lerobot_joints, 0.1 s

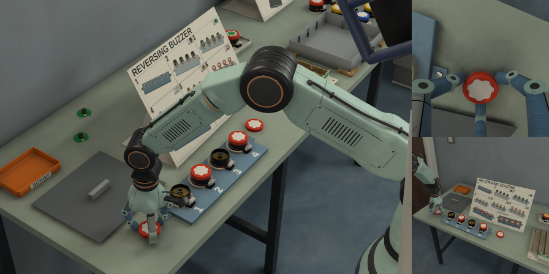R joints -21 50 80 -5 43 -55, 535 211 816, 0 -1 -100, 18 98 -1, 51, tips 0 -33 146, 29 17 146, -30 18 146. Torso joints 277. Base. Camera -231 1038 1996, 46 -63 -62, -81 -59 1
{"j1.pos": -20.8, "j2.pos": 49.9, "j3.pos": 79.7, "j4.pos": -4.8, "j5.pos": 43.2, "j6.pos": -55.3, "grip.pos": 36, "thumb_x.pos": 0.0, "thumb_y.pos": -33.1, "thumb_z.pos": 146.0, "index_x.pos": 28.7, "index_y.pos": 17.3, "index_z.pos": 146.3, "middle_x.pos": -29.6, "middle_y.pos": 17.5, "middle_z.pos": 146.4, "t1.pos": 277.2, "forward.pos": 0.0, "left.pos": 0.0, "turn_left.pos": 0.0}

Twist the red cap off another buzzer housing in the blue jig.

{"j1.pos": -20.8, "j2.pos": 49.9, "j3.pos": 79.7, "j4.pos": -4.8, "j5.pos": 43.3, "j6.pos": -55.3, "grip.pos": 48, "thumb_x.pos": 0.0, "thumb_y.pos": -43.1, "thumb_z.pos": 146.0, "index_x.pos": 37.6, "index_y.pos": 21.7, "index_z.pos": 146.3, "middle_x.pos": -37.6, "middle_y.pos": 21.5, "middle_z.pos": 146.4, "t1.pos": 277.2, "forward.pos": 0.0, "left.pos": 0.0, "turn_left.pos": 0.0}
